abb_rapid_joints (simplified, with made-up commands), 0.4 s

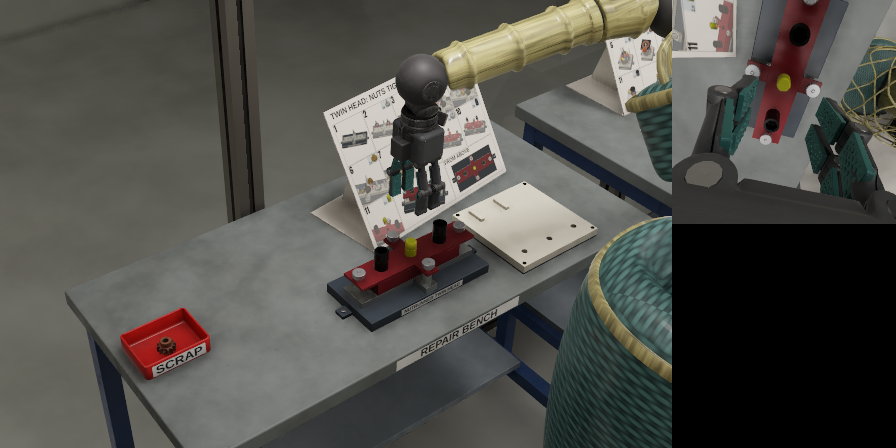R joints 124 40 68 116 -66 -80 -14, 624 -95 208, 0 0 -100, -99 11 0, 60. Torso joints 612. Base. Camera -318 967 1211, 59 -54 -60, -68 -73 0
MoveAbsJ [124.3,39.8,68.3,116.4,-66.3,-80.5,-14.0], v10, fine, tool0;
g_MoveTo 59.9;
Set_torso [611.6];
Set_base [0.0,0.0,0.0];

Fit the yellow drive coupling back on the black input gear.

Stop;
